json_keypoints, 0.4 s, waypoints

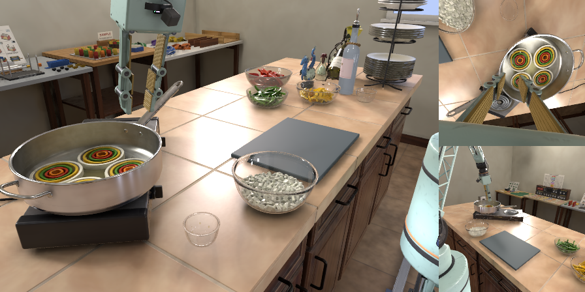R 519 -680 257, 4 -23 -97, 95 -30 11, 41. Base. Camera 1004 -106 493, -73 -53 -43, -59 81 0
{"arm": {"points": [514.6, -651.7, 373.4, 490.0, -670.5, 253.5, 547.8, -688.6, 260.0]}, "base": [0.0, 0.0, 0.000]}

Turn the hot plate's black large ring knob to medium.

{"arm": {"points": [467.2, -569.9, 348.8, 462.3, -616.5, 234.2, 521.6, -605.5, 243.4]}, "base": [-0.1, 0.0, 0.000]}
